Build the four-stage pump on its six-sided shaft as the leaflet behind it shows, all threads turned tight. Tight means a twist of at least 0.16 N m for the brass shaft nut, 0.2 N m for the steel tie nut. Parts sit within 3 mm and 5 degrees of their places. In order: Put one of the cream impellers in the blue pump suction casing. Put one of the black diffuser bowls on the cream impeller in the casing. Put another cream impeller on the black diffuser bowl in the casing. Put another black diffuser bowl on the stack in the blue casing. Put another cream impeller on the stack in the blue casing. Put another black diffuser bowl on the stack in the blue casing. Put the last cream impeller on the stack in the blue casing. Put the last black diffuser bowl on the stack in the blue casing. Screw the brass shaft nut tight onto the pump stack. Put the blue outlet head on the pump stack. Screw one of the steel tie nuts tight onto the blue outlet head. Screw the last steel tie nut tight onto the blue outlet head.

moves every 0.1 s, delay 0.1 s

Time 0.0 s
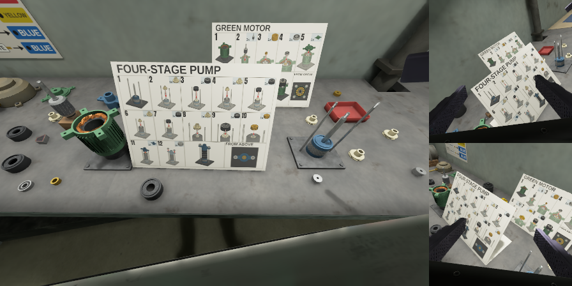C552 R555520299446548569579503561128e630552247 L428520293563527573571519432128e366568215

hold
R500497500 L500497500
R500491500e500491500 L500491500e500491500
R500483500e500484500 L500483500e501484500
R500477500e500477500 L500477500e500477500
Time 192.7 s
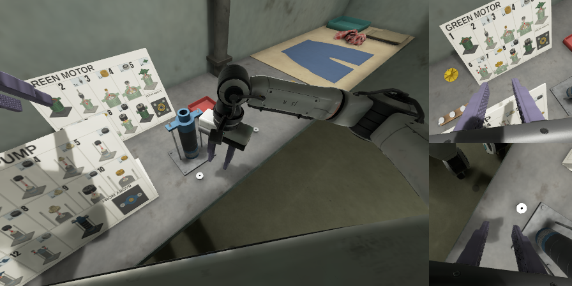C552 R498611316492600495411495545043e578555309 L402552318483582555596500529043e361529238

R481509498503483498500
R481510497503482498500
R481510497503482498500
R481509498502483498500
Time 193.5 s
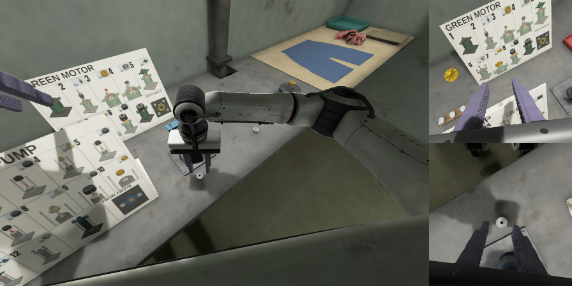C552 R483619314500600499400500498043e558555312 L402552318483582555596500529043e361529238

R499501500
hold
hold
R500502500500497500500
R501505500500494500500
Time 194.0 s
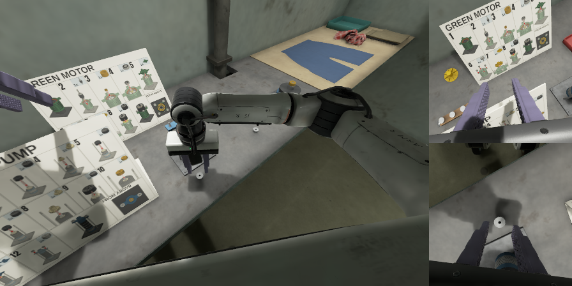C552 R482619314500600500400500495043e557555312 L402552318483582555596500529043e361529238

R501508499500491500500
R501509499500489500500
R500510500500487500500
R501512500500486500500
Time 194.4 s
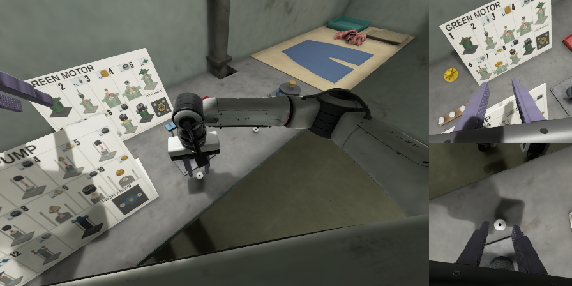C552 R482623314500600500402500480043e557556312 L402552318483582555596500529043e361529238

R501515500500490500500
R500516500500495500500
R500515500
R500513500
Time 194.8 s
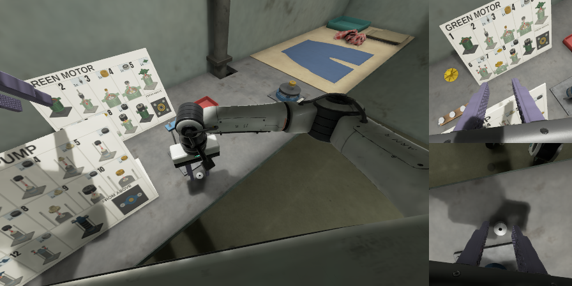C552 R482629314500600500405500468043e557558311 L402552318483582555596500529043e361529238

R500507500
R500502500
R500500500
R500500500500500500460
R500500500500500500460
R500500500500500500460
hold
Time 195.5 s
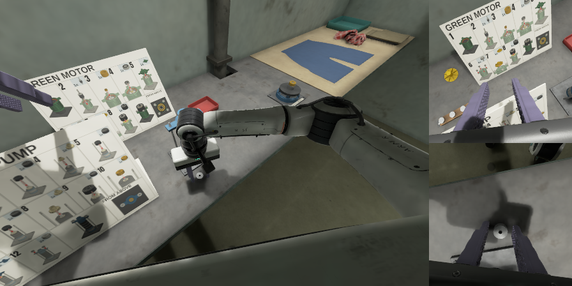C552 R482632314500600500405500468043e557560311 L402552318483582555596500529043e361529238

R500500500500500500467
hold
hold
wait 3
R500491500
